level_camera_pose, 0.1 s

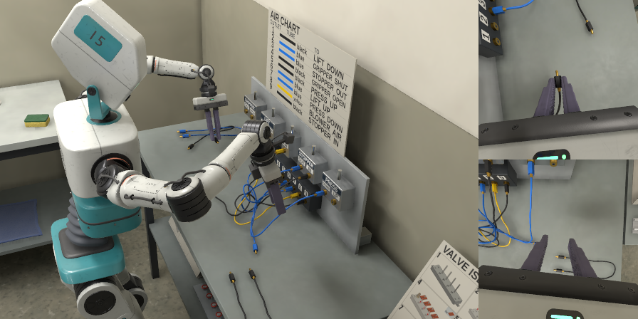R 119 931 1269, 27 96 7, 26 0 -97, 45. L -88 1057 1891, 14 92 -36, -93 0 -37, 14. Base. Camera 2010, 0 52 85, 100 -1 0
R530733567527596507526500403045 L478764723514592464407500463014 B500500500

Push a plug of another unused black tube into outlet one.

L482764718525592470422500437000
